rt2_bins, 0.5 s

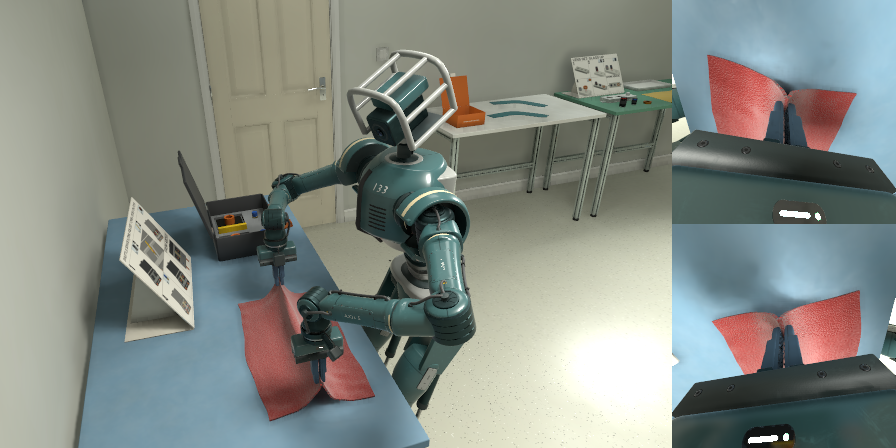R 372 -130 74, 1 2 -100, -100 2 -1, 4. L 373 303 75, 0 0 -100, 100 -2 0, 4. Base. Camera 596 1190 945, -26 -85 -46, -95 31 -3

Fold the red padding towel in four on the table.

0 99 128 207 127 128 130 255 100 128 207 128 128 129 255 128 128 128
